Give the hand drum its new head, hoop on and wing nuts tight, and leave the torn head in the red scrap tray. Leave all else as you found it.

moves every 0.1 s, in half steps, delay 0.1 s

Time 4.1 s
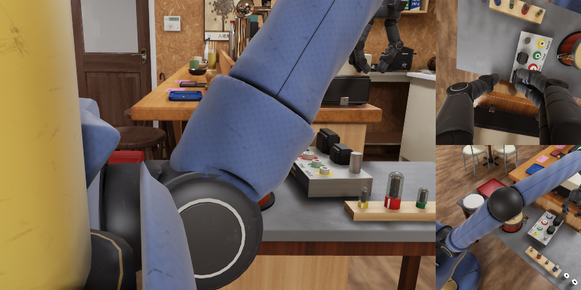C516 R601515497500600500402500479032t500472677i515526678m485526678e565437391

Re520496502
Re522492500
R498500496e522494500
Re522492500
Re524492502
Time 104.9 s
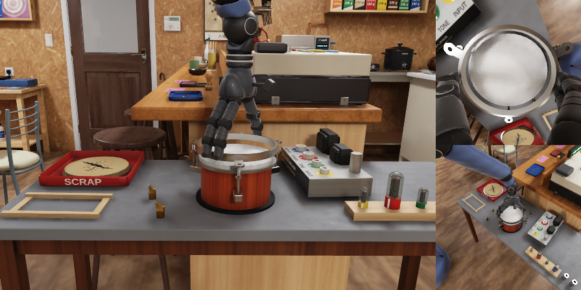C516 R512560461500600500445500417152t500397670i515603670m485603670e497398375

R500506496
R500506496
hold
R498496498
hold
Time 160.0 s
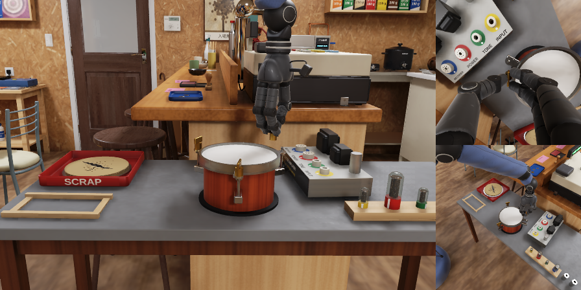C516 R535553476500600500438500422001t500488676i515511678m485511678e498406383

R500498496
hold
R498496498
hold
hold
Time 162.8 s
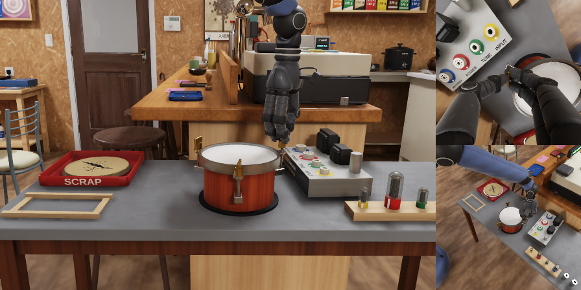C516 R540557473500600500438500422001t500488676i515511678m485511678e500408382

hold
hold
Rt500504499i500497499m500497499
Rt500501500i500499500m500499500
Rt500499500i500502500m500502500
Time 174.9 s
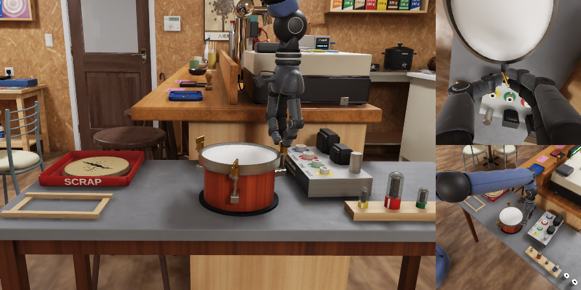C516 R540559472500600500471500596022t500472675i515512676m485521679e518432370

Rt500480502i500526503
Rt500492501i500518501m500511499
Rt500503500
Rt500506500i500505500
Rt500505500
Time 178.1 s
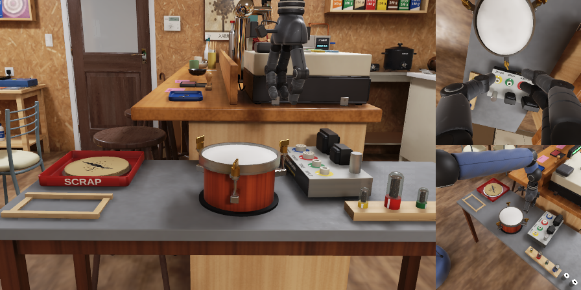C516 R540531472500600500471500596050t500463676i515536678m485536678e512415367

done
